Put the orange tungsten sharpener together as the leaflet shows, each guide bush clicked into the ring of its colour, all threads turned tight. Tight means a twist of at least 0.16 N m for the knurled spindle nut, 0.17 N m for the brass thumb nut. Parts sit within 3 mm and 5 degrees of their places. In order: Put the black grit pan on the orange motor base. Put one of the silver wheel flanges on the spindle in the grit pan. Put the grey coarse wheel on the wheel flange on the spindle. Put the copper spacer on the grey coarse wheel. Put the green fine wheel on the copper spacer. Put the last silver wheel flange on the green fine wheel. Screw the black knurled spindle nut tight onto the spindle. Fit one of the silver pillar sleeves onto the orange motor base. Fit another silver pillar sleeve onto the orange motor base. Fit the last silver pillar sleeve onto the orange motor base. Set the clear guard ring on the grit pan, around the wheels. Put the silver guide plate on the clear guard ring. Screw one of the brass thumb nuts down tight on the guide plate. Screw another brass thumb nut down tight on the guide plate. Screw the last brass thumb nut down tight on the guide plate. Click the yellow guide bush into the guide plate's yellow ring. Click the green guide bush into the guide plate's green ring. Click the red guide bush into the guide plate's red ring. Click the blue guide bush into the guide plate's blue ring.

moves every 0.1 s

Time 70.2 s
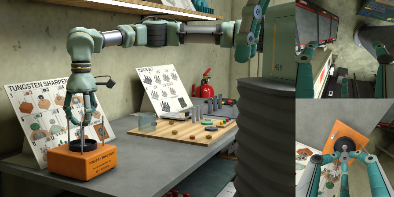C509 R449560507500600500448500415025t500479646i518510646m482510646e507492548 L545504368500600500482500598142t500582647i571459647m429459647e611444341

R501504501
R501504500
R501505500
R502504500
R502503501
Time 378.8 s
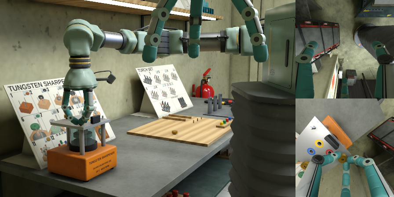C509 R452555490500600500474500403016t500481647i504513643m489512645e508501534 L519504371500600500501500600142t500582647i571459647m429459647e578445334

Rt501516492i501494500
Rt501516492
Rt501516492i500494499
Rt501516492
R500501504500500500500t501512494i500496499m507488494
Rt500504499i500499500m502495499
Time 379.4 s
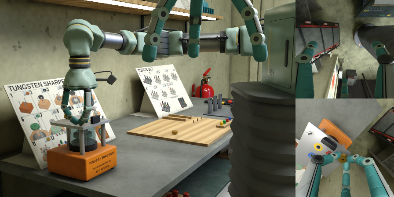C509 R452555490500600500465500406016t500480646i505512643m490512645e508502534 L519504371500600500501500600142t500582647i571459647m429459647e578445334

Rt500499500i501500500m499500500
R500501504t500498500i502501500m497500500
Rt500497500i502501500m496500500
hold
Rt500499500
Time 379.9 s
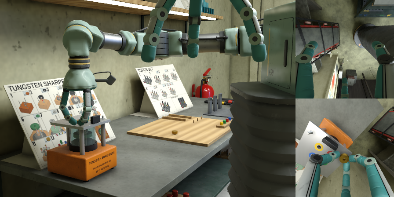C509 R451556491500600500464500407024t500477647i508515644m486514645e508502534 L519504372500600500501500600142t500582647i571459647m429459647e578445334

hold
R502498502t500501500i500498499
R501492502
R501487501500496500500i508494502m496497501
R501486501500477500500t500501500i510497503m496498502
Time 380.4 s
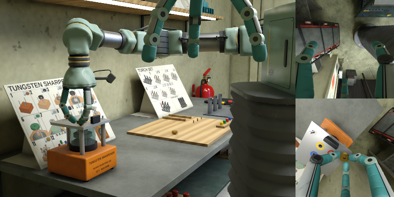C509 R451554491500600500466500406024t500478647i513512645m484512646e508501534 L519504371500600500501500600142t500582647i571459647m429459647e579445334

R501491501500455500500i510497503m497497501
R502496501500438500500i506499502m499499501
R501498501500430500500i502499500m500499500
R501498501500428501500i499500500
R501498501500427500500
